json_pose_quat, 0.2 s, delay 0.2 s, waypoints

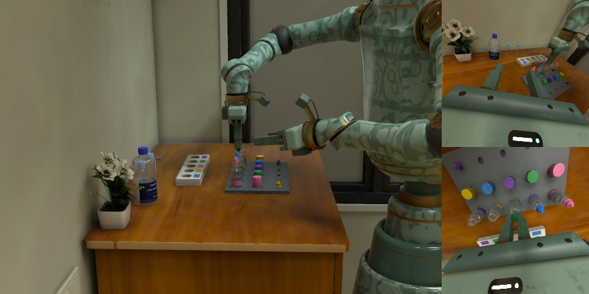R 474 -233 109, -1 0 -100, 20 98 0, 10. L 443 77 197, 70 -68 -21, -70 -71 -1, 52. Base. Camera 666 1384 520, -8 -96 -25, -100 9 -2
{"right": {"position": [0.474, -0.233, 0.109], "rotation": [0.006, -0.098, -0.995, 0.001], "gripper": 0.010}, "left": {"position": [0.443, 0.077, 0.197], "rotation": [0.236, 0.718, -0.296, 0.584], "gripper": 0.052}, "base": [0.000, 0.000, 0.000]}

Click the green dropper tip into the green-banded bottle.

{"right": {"position": [0.473, -0.233, 0.100], "rotation": [0.005, -0.102, -0.995, 0.002], "gripper": 0.007}}
